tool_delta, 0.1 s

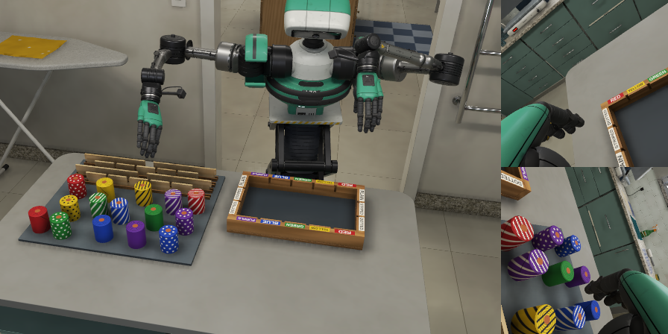R -304 874 1427, -33 91 -23, 38 -10 -92, 96, tips 15 -12 123, 21 106 124, 4 106 125, -13 107 122, -28 104 102. L 345 762 1427, 0 100 0, 1 0 100, 96, tips 15 12 123, 21 -106 124, 4 -106 125, -13 -107 122, -28 -104 102. Base. Camera 1057, 1 55 83, 100 -2 0

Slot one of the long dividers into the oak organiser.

R504460506511521522500t500500500r500500500 L500500500 B500500500
